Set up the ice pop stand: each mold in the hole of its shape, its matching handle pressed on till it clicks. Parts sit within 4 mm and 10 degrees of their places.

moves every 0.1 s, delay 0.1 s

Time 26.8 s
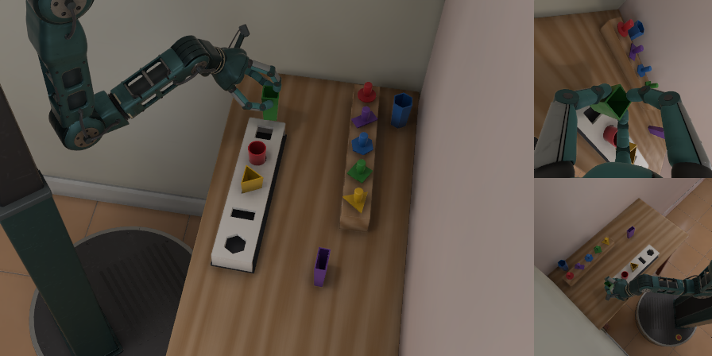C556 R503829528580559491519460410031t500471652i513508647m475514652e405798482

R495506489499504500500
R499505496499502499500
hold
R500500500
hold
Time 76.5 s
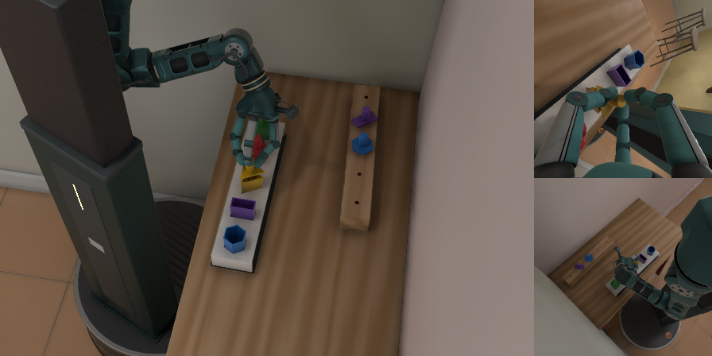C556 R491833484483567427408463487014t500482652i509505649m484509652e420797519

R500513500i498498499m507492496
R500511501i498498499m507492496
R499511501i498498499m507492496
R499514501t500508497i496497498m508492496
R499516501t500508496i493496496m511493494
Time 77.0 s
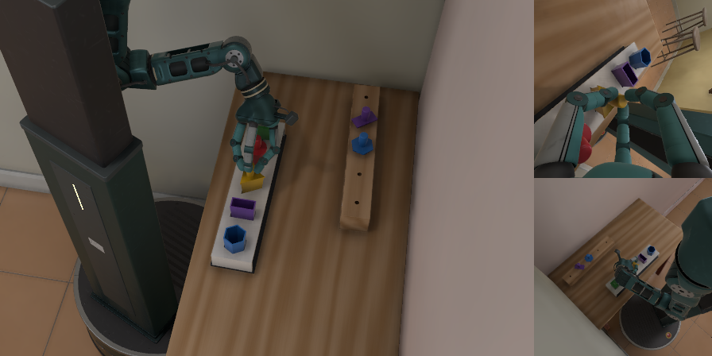C556 R491838484484566427408463487015t500483652i511506650m484509652e419797519

Rt500509496i489494494m512493494
hold
hold
R499503502i491495495
R500501501t500507497i493496496m509495496
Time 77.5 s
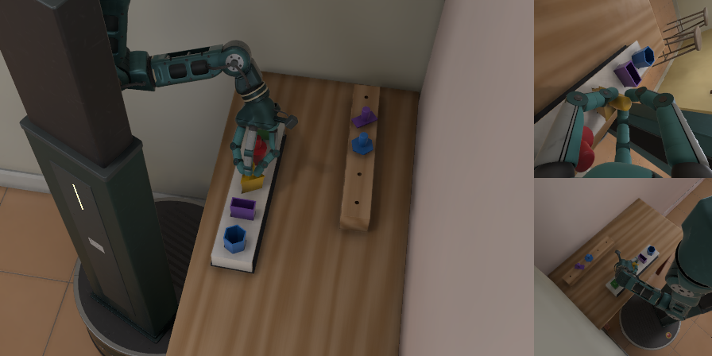C556 R491840484484566427408464487014t500483651i510506650m485509651e419797519

Rt500502499i498499499m503498499
Rt500499500i501500500m499500500
Rt500499500i501501500
Rt500498500i502501500m499501500
Rt500498500i502501500m498501500
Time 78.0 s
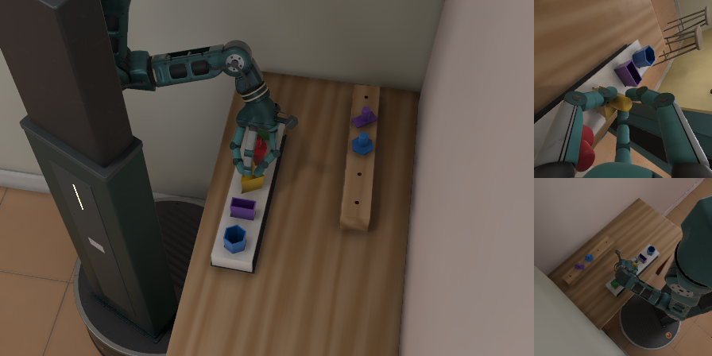C556 R491840484484567428408463486018t500481652i512507650m483510652e418797519

Rt500494500i507504501m495503500
Rt500494500i509505501m494504500
Ri508505501
Rt500497501i506503501m498501501
R501498500t500497501m499501501
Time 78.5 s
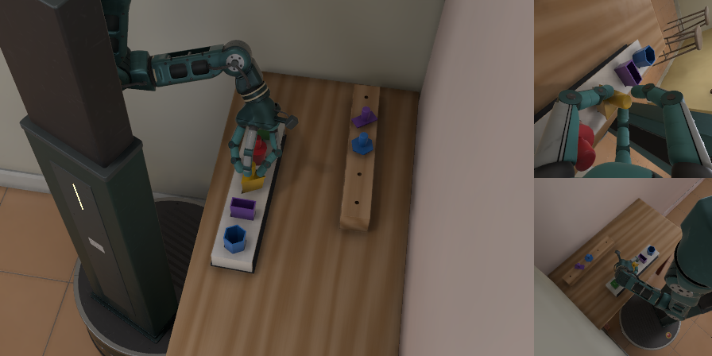C556 R491840484484567427408463486033t500475652i521512651m477513652e419797519

R501491500t500497501i502501501
R501482500
R503471503500499500500t500500501
R509464507500497500500t500501500
R523468515500493500500
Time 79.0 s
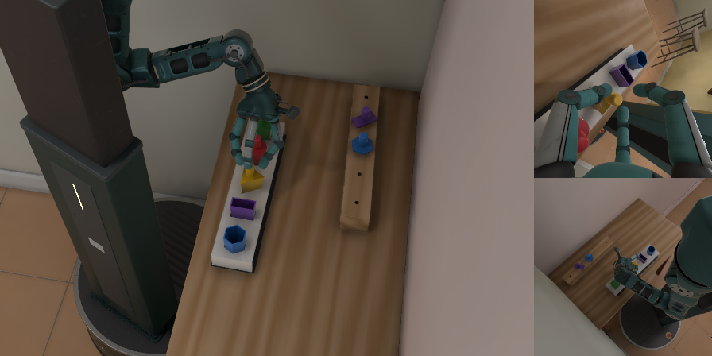C556 R492831485485567427408463485037t500473653i523513652m477513653e419797519

R535479523499490500500
R543492529499488500500
R545502530499487501500
R545506530500487500500
R544506531500486500500
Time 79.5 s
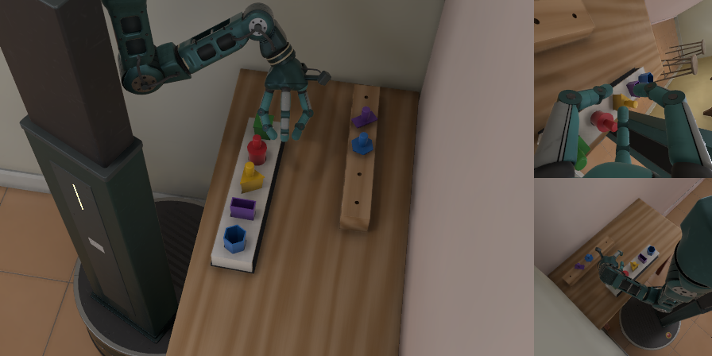C556 R513825498499566425413462468036t500474653i523513652m477513653e434799520

R543506531500486500500
R544506530500486500500
R544506530500486499500
R544506530500486499500
R544507530500486500500
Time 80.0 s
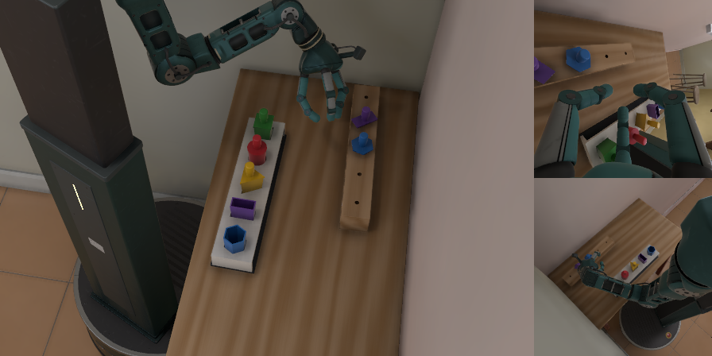C556 R536828514518565426424462448036t500474653i523513652m477513653e450798525

R543507529500487500500
R538508526500488499500
R531510521500490499500
R520511514500493500500
R511510507
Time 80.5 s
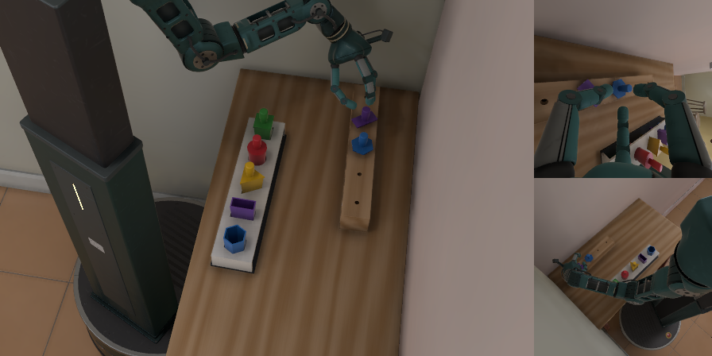C556 R557832527533564431436461434036t500474653i523513652m477513653e464794531

R504506503501498500500
hold
hold
hold
R500507499
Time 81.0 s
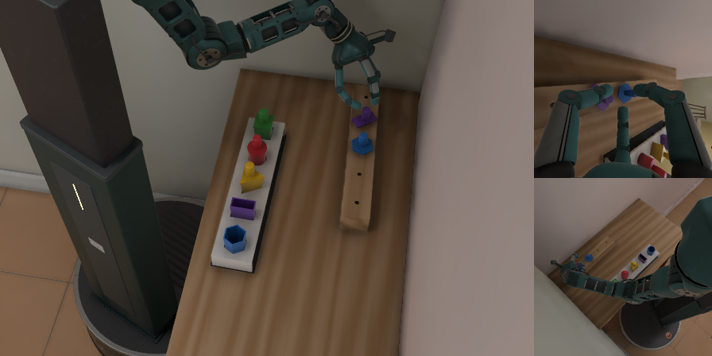C556 R559834529534565432437462432036t500474653i523513652m477513653e466793532

R500513499
R499516499
R500515500t500503500i498499500m503499500
R500514500t500509500i493496500m507496500
R500511500t500512500i490494500m511494500
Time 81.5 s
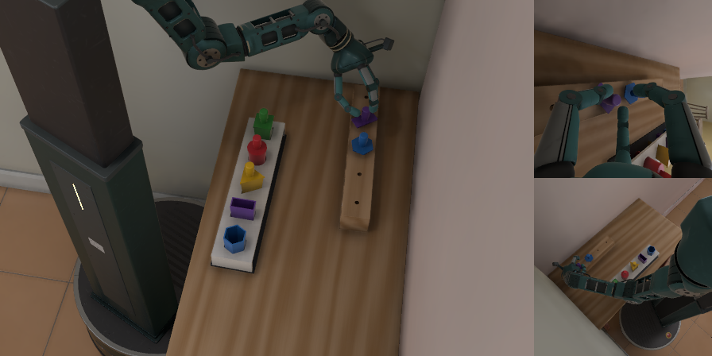C556 R559841528534565432437462432034t500475653i522513652m478513653e466793532

R499506500t500502499i496498499m504498499
R500502500t500505497i493496496m508496496
Rt500508495i490494494m512493493
Rt500511495i489494494m512493493
R500499500t500510496m512493494
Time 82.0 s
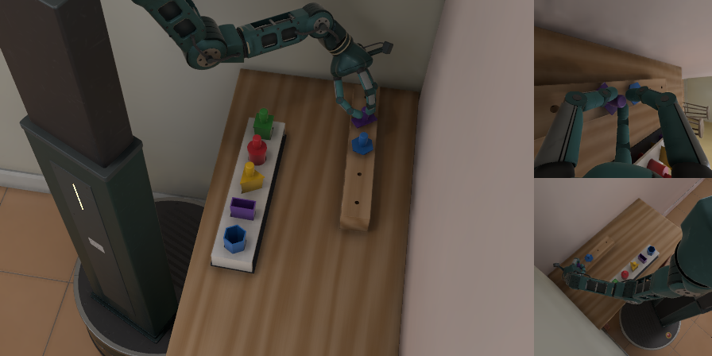C556 R558843528534565432437462432015t500482651i510506648m484509652e466793532

R500490500i496498498
R500481500t500508497i499499499m510494495
R500471500t500506498i501500501m507495497
R499465500m507495497
R498459499i500499500m507495496
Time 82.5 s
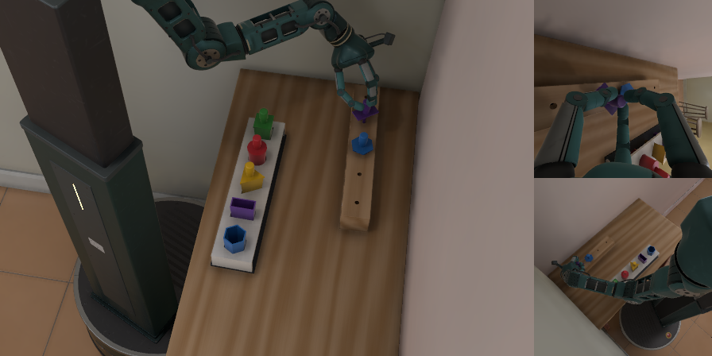C556 R558834528534565432438462432015t500482652i509505649m484509652e466793532

R495457495499502500500t500507497i498498499m508494496
R484463485499505500500t500508497i497497498m510493495
R471474474500508500500t500509496i496497497m511493494
R462487465500511500500i496497497m511492494
R459495462499512500500i496497498m511492494
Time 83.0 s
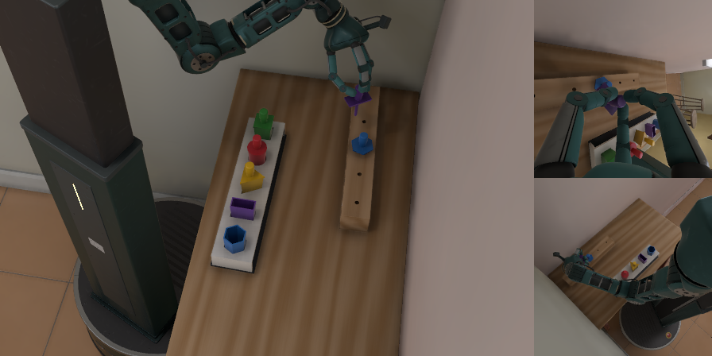C556 R550817521529565430432462437014t500482652i508505648m484509652e463794530

R458499461499512500500i497497498m511492494
R458500462500512500500i497497498m511492494
R458499462499512500500i497497498m511492494
R459499462499513501500i497497498m511492494
R459499462500513500500i497497498m511492494
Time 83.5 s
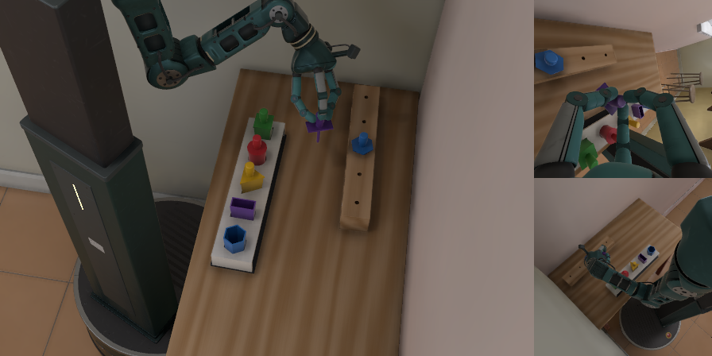C556 R527816500514564425420462453014t500482652i508505648m484509652e447798523

R458499462500512500500i497497498m511491494
R458499463499512500500t500506497i501499500m506494496
R459499463499512501500t500507497i499498499m508493496
R459499462499512501500t500508496i498497498m509492495
R459500463499511500500t500509496i496496497m510491494
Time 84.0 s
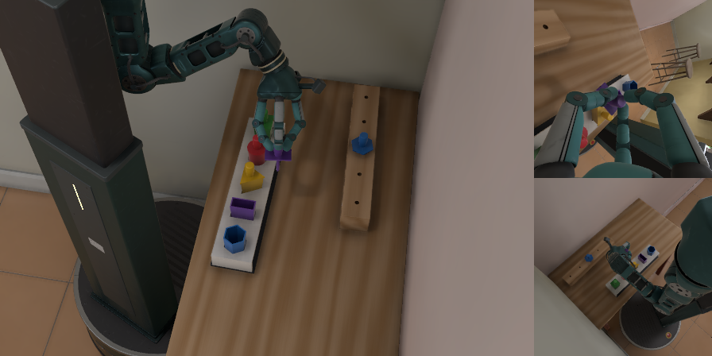C556 R504815480497565424412462471014t500482652i509505648m484509652e432799520

R463502466499510500500i496496497m510491494
R469504472500509500500i497496498m510491494
R480507482500506500500i497496498m510491494
R490509491t500507496i499498499m508492495
R497507497t500506497i501499500m506493496
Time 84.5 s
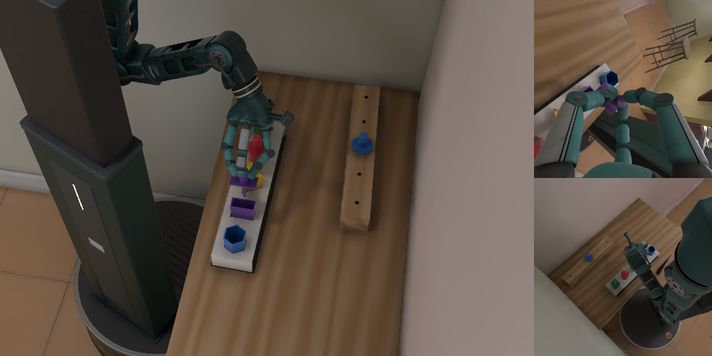C556 R488817466486565425409462485013t500482652i508505648m484509652e422798525

Ri501499500m506493496
Ri500498500m506493497
R500500500i500498500m506493497
R500502500500501500500i500498500m506493497
R500509499i500498499m506493496
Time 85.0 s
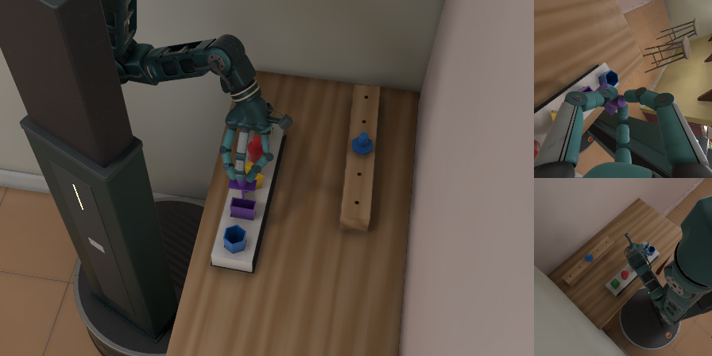C556 R488819466486565425409462485014t500482651i509505648m484509652e421797525

R501518499500502501500i500498499m506492496
R500528499i500498499m506492496
R501533500501501500500i500498500m506493497
R500529500501500500500t500507497i499497499m506492496
R500522500i499497499m507492496
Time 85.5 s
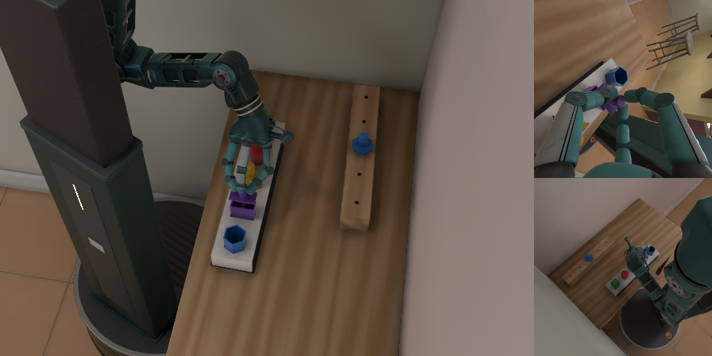C556 R488831465483565426409461487014t500482651i509505648m484509652e420797526

R499516501t500508497i498497498m508491495
R499514501i498497498m508491495
R499512501i498497499m508491495
R499514501t500506497i500498499m506492496
R499517502i498496499m507491496
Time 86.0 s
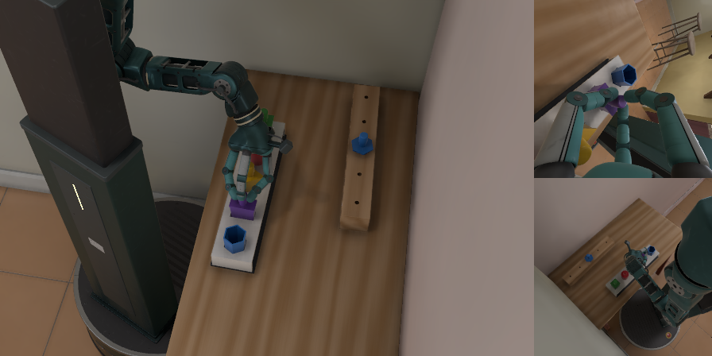C556 R488837465484564425409462487014t500483651i509505648m484509651e418797526

R499518501t500508497i494497498m512493495
R499513502i490494495m512493494
hold
hold
hold
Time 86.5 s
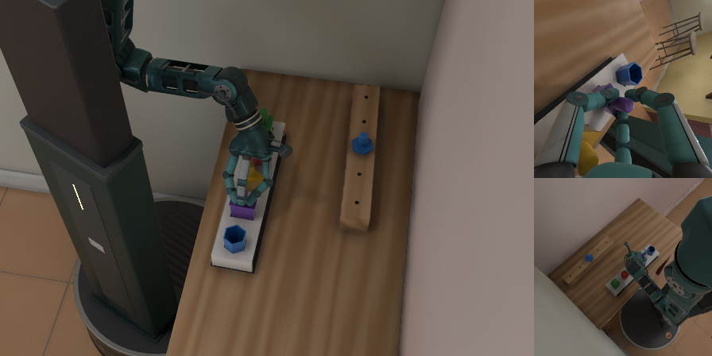C556 R488841465484564425409462487012t500485651i510506649m485508651e418797526

R499503500
R500501500t500505498i494497497m509496496
Rt500502499i498499499m503498499
R500501500t500499500i501500500m499500500
Ri501501500
Rt500498500i502501500m498501500
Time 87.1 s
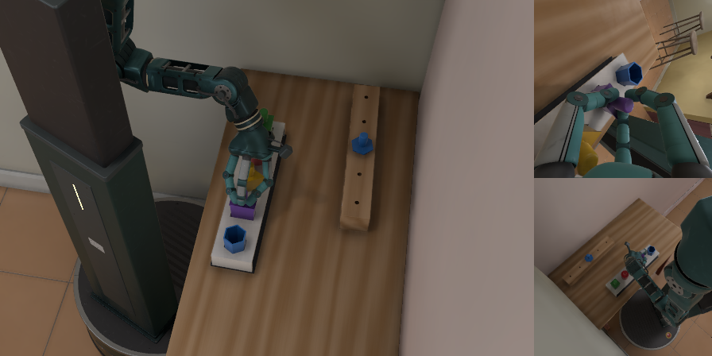C556 R488841465484565426409461487014t500484651i511506649m485509651e418797526

Rt500497500i502501500m498501500
Rt500493501i506504501m494503501
Rt500489502i508505502m492505501
Rt500488502i508505502m490506501
Rt500487503i506504502m490506502
R500500501t500487503m490506502
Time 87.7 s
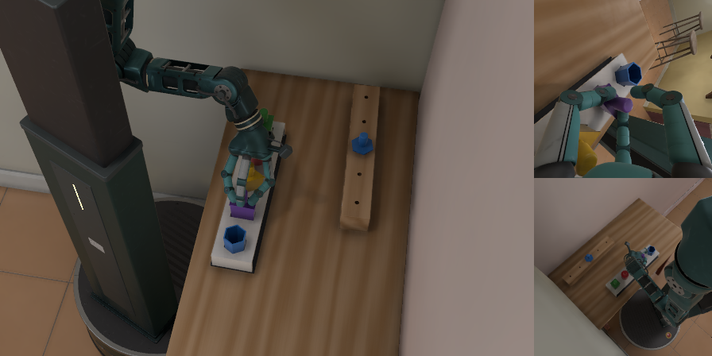C556 R488841465483565426409461487028t500478650i520511651m480512650e418797526

R500493501t500488504m491505503
R501484500t500492503m495503502
R503469501t500502500i497498499m503498499
R507460504500498500500t500511497i491495497m512493496
R520467513500494500500t500503499i501501500m502499500
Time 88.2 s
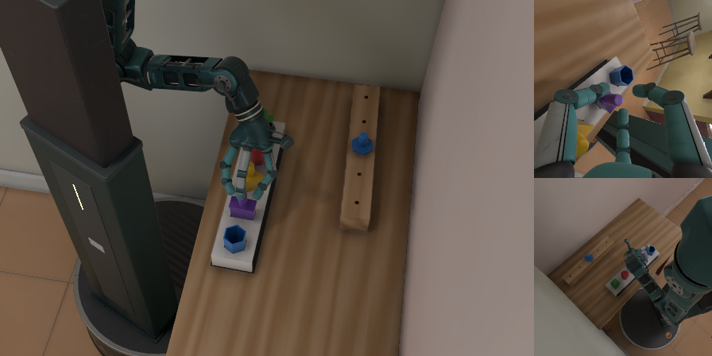C556 R488832466484565426409461486039t500470653i521512652m474515652e419797526

R533480522501491500500t500501500i502501501m500500501
R543493528501488500500t500498501i506503502m498501502
R546502530501487500500
R547506531502486500500
R546505531502486500500
